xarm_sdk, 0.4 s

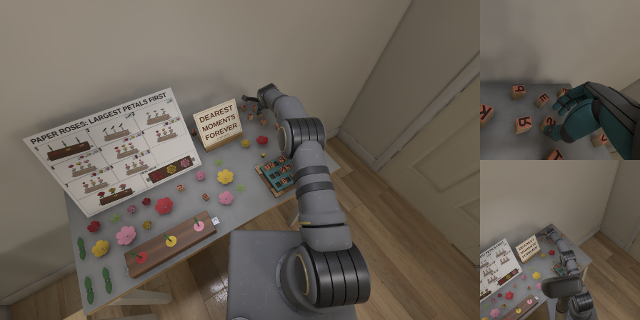R 714 83 45, 6 19 -98, 94 -35 -1, 27, tips 13 20 105, 20 60 106, 5 60 106. Base. Head 1 57. Camera 10 160 738, 54 1 -84, 1 -100 0
arm.set_servo_cartesian([714.3, 83.4, 44.5, -179.6, -11.8, 69.7])
arm.set_gripper_position(284)
arm.move_thumb(13.1, 20.1, 104.7)
arm.move_index(20.0, 59.6, 105.8)
arm.move_middle(5.0, 59.6, 105.7)
base.move(0.0, 0.0, 0.0)
head.move(0.8, 57.2)

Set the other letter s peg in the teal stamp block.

arm.set_servo_cartesian([714.7, 82.4, 29.4, -179.6, -12.0, 69.6])
arm.set_gripper_position(192)
arm.move_thumb(13.1, 25.1, 104.7)
arm.move_index(20.1, 53.6, 105.8)
arm.move_middle(5.0, 54.6, 105.7)
